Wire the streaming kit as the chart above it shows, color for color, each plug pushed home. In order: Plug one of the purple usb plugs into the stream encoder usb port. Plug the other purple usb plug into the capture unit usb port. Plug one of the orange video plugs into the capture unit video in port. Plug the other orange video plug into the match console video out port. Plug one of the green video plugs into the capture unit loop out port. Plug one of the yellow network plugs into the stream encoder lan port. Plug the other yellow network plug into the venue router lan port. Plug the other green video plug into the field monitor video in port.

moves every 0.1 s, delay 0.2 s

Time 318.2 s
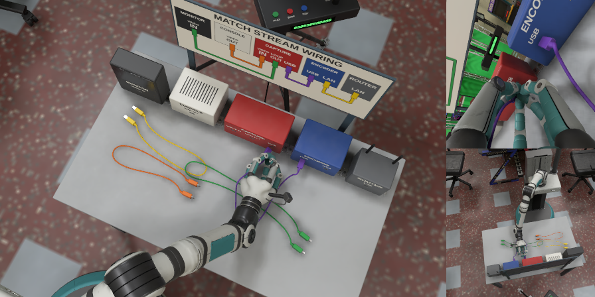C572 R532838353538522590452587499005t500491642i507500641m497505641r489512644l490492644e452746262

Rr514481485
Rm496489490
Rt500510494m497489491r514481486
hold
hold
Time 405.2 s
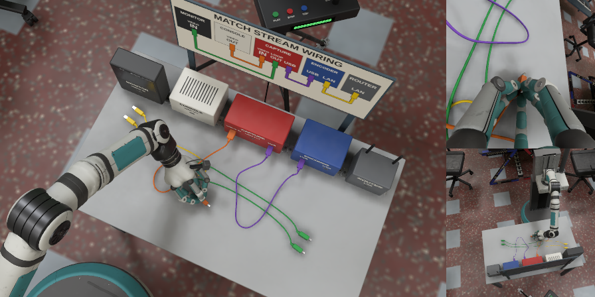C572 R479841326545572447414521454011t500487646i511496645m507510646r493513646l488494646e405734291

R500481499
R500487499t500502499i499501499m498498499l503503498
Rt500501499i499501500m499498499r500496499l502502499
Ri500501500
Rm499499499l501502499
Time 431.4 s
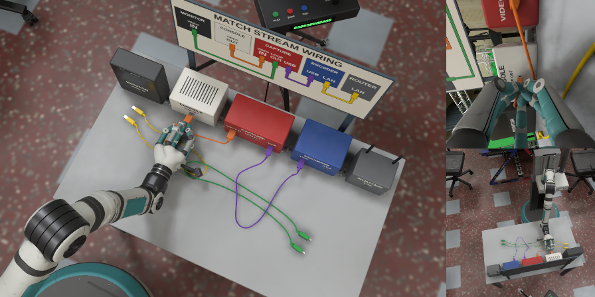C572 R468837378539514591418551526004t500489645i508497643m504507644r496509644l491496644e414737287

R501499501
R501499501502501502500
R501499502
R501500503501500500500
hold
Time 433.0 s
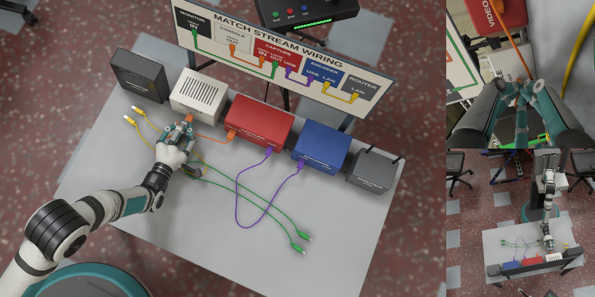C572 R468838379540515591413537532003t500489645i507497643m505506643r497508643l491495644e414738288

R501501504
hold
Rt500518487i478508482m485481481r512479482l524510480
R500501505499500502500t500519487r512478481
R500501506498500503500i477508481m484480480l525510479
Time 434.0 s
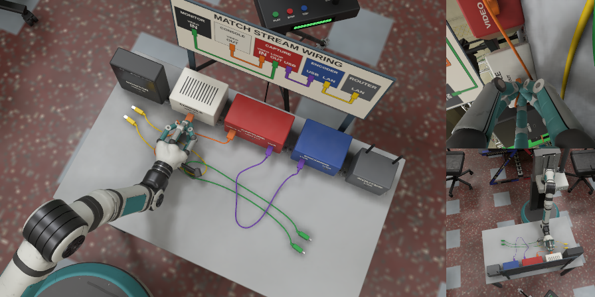C572 R469838380540517590412533533002t500489645i507496643m506505643r498508643l491495644e413737287

hold
R501501508
Rr512478481
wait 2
R501501506
R501500504
R500500501
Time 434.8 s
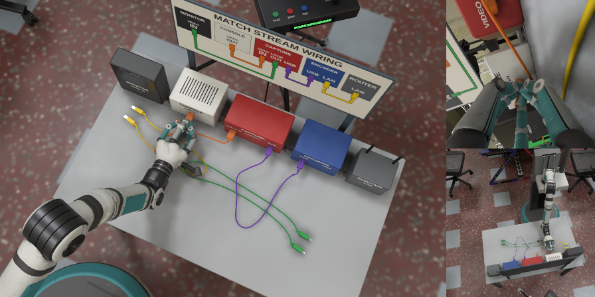C572 R469838381540517590412533533002t500489645i507497643m506505643r498508643l491496644e413738288

R499500499497499500500t500517489i480508484m485482483r511480484l523509482
R499499498494498500500t500514491i483506488m488486487r508483488l519508486
R499498498490497499500t500513492i485506489m489487488r507485489l517507487
R499497499484495493500t500509495i490504494m492492493r504489493l512506492
R499497499479491485500t500501499i500501499m498500499r498498499l502503498
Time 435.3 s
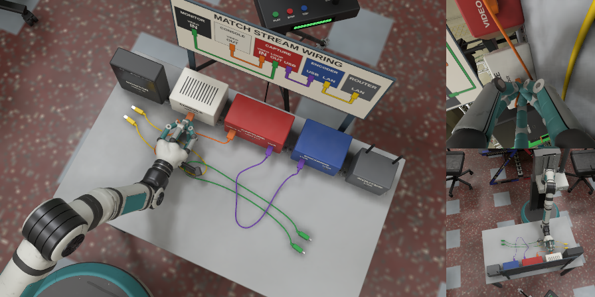C572 R469838380539521590411535530003t500489645i507497643m506506644r498509643l491495644e412734286

R499496499477487477500t500493501i510497503m505509502r491506502l492499501
R499496498477484472500t500496501i507498503m504506502r493504502l495501501
R500497498481482468500t500493502i509497503m505507502r492507503l492499502
R501497497485480466500t500496501i504499501m503503501r496504502l496499501
R503499496488480465500t500494501i506498501m504505501r497505501l494498501
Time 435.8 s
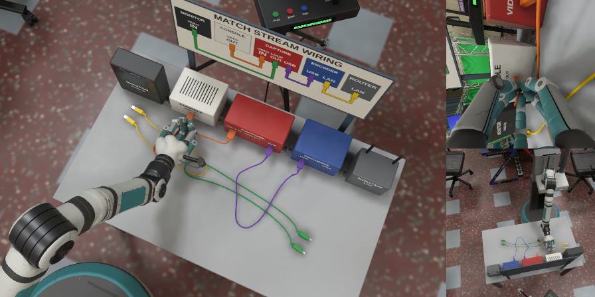C572 R468837380533541585434574489017t500483646i515495646m509513646r490513646l484495646e410727283

R505497495489481466500t500499500i502499500m501502500r500501500l499500500
R506495493489483471500t500497500i504499500m503504500r498503500l497499500
R507491492489485476500t500499500i502500500m501501500r499501500l499500500
R509485490489487483500t500496500i505499500m503504500r497504500l496499500
R510479489489488489500t500496500l496499500
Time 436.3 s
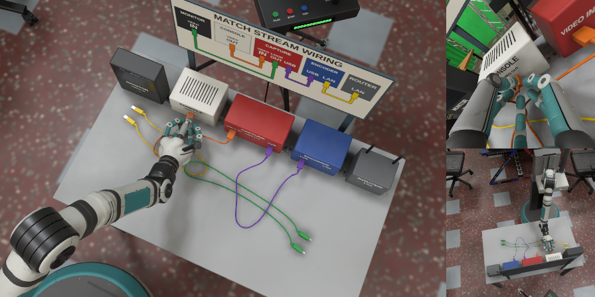C572 R471836378528542586487591460027t500478647i520493646m513517646r487517647l479493647e412726280

R508472488488489494500i503499500
R505469488488490497500i502499500l498499500
R503477491492494498500
R501491495
R500499499499499500500
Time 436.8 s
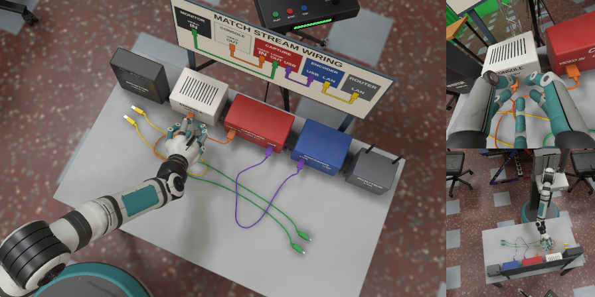C572 R474824372519556581511581442036t500474647i524492646m515521646r485521647l475492647e409717271

hold
hold
hold
hold
B500497500
B500486500
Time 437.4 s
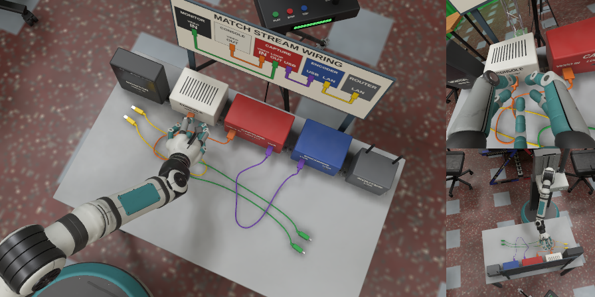C572 R475823371518557580512580441036t500474647i525492646m515521646r485521647l475492647e409717271

R500499499 B501471500
B502457500
B502451499
B501454499
B501466500
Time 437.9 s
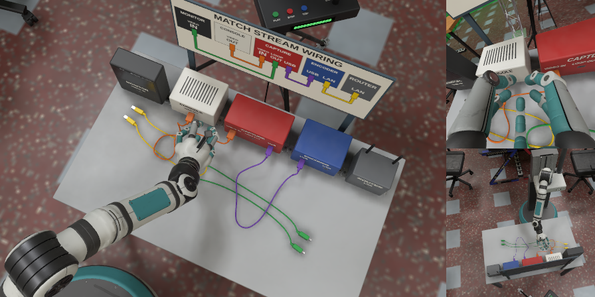C572 R487823366518557580512580441036t500474647i525492646m515521646r485521647l475492647e424717265

B500484500
hold
hold
hold
hold
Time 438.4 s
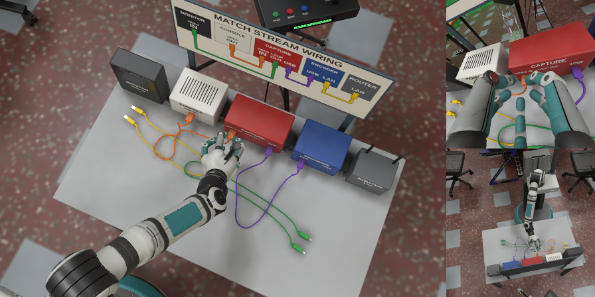C572 R497823361518557580512580441036t500474647i525492646m515521646r485521647l475492647e432717261

hold
hold
hold
hold
R501491493498503498500t500501500i499500500l501500500
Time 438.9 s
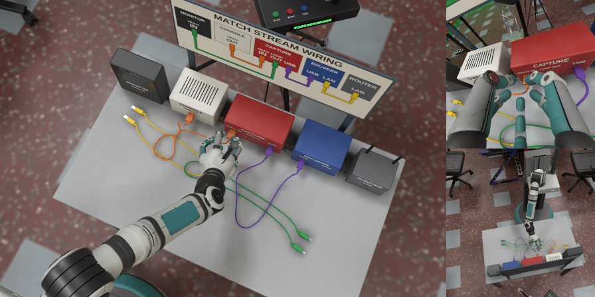C572 R498823361518557580512580441036t500474647i525492646m515521646r485521647l475492647e432717261

R504484485495507496500
R510481478492512495500
R516484474490516494500
R521487471488518494500
R524491470487518495500
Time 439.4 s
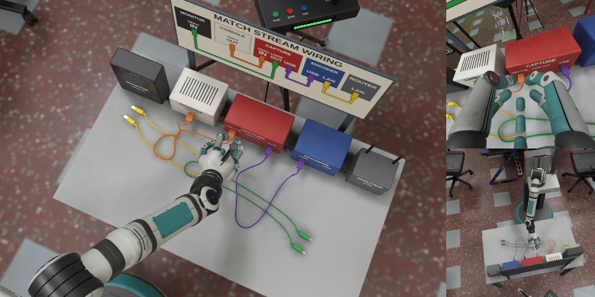C572 R501818354531562572508574433035t500475647i524492646m515521646r485521647l476492647e426709256

R526494471488517496500
R527496471488518496500
R531499468487521496500
R536501464485524496500
R539505461484526497500
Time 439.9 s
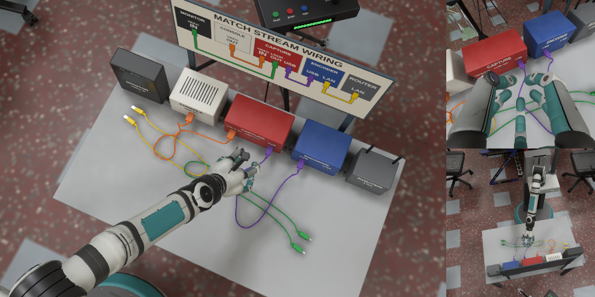C572 R515815338555571543489557419035t500475647i524492646m515521646r485521647l476492647e423707255

R540508461484526498500
R541513461485526499500
R541516462485527500500
R538520465487526501500
R533523469489523501500
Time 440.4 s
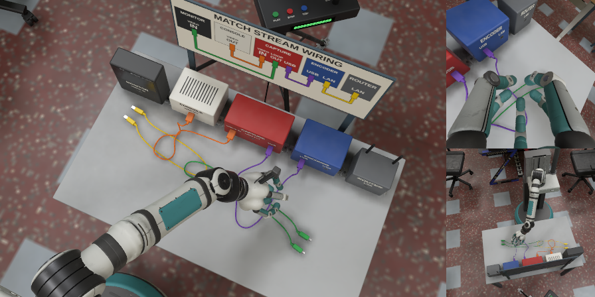C572 R536819317566575494452535419035t500475647i524492646m515521646r485521647l476492647e434720263

R527526475492518500500
R521526481494514500500
R514522487496508500500
R507517492
R503509496
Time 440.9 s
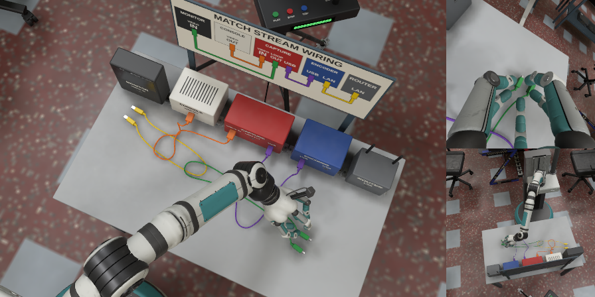C572 R551832302556572460426522436035t500475647i524492646m515521646r485521647l476492647e447741269

hold
hold
hold
R499499499500501500500
hold
R499503496500502500500
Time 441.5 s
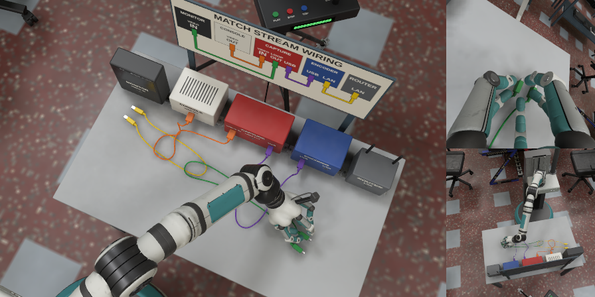C572 R553836301556572459426521436035t500475647i524492646m515521646r485521647l476492647e448743269

R499507494500503500500
R500510494500503500500
R501511496
R501510498
R500508499t500502500i499501500m499499500r501498500l502501500
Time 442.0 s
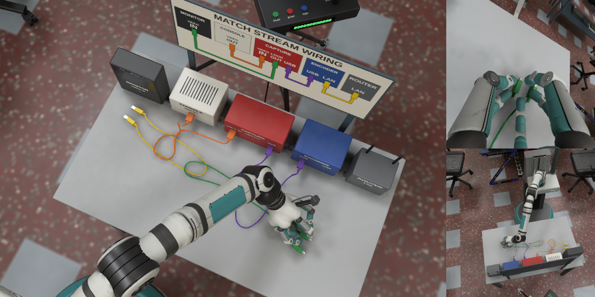C572 R553840299554572457423521440035t500475647i524492646m515521646r485521647l476492647e449747269

R498506500t500502499r501498499l502501499
R497505500t500505498i494502497m496495497r504494497l507502497
R497503500t500503500i498501500m499498500r501498500l503501500
R497502500t500503501i497501501m498497501r501498502l503501501
R498501500t500503501r500499502l502501501
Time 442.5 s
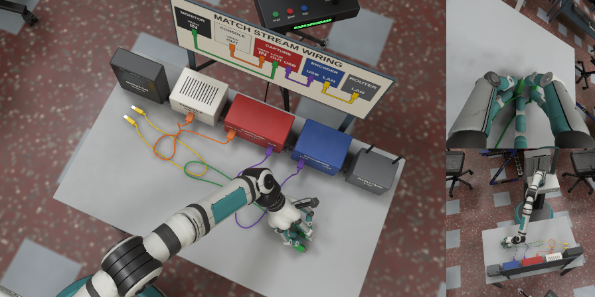C572 R552844299554572456423521440027t500478646i521493645m513518645r488517645l480493645e450748270

R498502500t500503500i496501500m498497500r501498501l503501500
Rt500503499i496501499m498498499r500497499l504501499
Rt500506497i491502496m495494496r503493496l508503496
Rt500509495i487504493m492490493r505489493l513505493
Rt500509495i487504492m492490493r506488493l513505492
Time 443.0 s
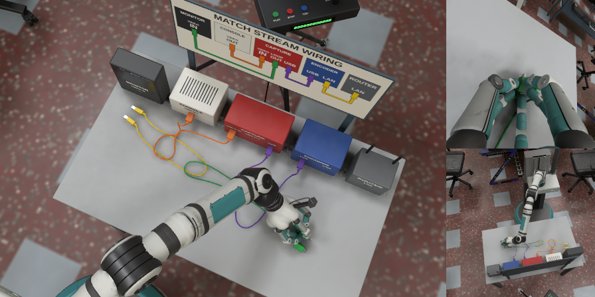C572 R552844299554572456423521439019t500483646i517494646m511514646r492515646l483494646e449749270

Rt500503499i495502497m497497498r501493497l506503497
R499499499t500501500i499501499m499500500r500496499l502502499
R499497499
R500493499i498501500m499499500l503503499
R500488499t500503499i497501499m498498499r501494498l505503498
